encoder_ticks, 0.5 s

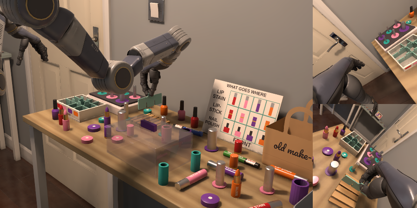R joints 4 51 -9 50 44 -95 -81, 581 -94 125, 1 0 -100, 1 100 0, 0, tips 15 40 124, 24 53 125, 7 53 125, -10 43 56, -22 42 51. L joints 28 17 18 119 22 -107 -35, 382 378 192, 0 0 -100, -100 0 0, 96, tips 15 12 123, 21 -106 124, 4 -106 125, -13 -107 122, -28 -104 102. Torso joints 648. Base. Camera -341 -1016 539, 68 65 -33, 70 -72 2
2090,2623,1948,2615,2550,966,1124,0,15,40,124,24,53,125,7,53,125,-10,43,56,-22,42,51,2370,2236,2255,3403,2298,832,1647,96,15,12,123,21,-106,124,4,-106,125,-13,-107,122,-28,-104,102,648,0,0,2048

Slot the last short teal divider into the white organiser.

2026,2599,1943,2738,2550,943,1234,0,17,53,119,22,46,122,6,45,121,-10,43,56,-21,41,52,2371,2236,2255,3403,2299,832,1646,96,15,12,123,21,-106,124,4,-106,125,-13,-107,122,-28,-104,102,648,0,0,2048
